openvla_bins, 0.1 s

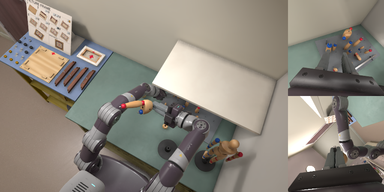R 49 43 913, -80 -40 45, -15 86 49, 7. L 160 -19 1288, 73 7 68, 37 80 -48, 39. Base. Camera 1284, 0 -44 -90

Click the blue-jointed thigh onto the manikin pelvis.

128 128 128 128 128 128 1 129 124 132 131 126 127 105 128 128 128
